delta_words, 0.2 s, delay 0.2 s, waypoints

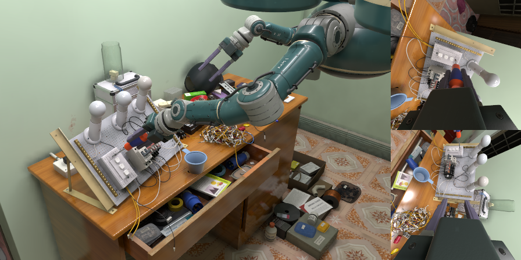R 42 478 1196, -70 69 -15, -69 -63 35, 42. L -175 573 894, -66 65 39, -72 -69 -8, 25. Camera 909, 0 51 86, 100 0 0

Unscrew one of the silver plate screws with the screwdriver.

R left 1 away 1 L left 1 down 1 away 2 tipaway 20 ccw 21 tipright 11 close 25
